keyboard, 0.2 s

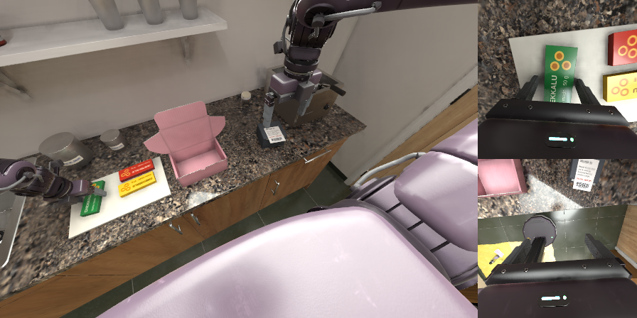R 131 296 361, 0 100 0, 89 0 45, 110. L -585 601 248, -6 98 20, 96 0 29, 76. Base. Camera 630, 0 81 58, 100 0 0

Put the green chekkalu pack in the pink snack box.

L> x22
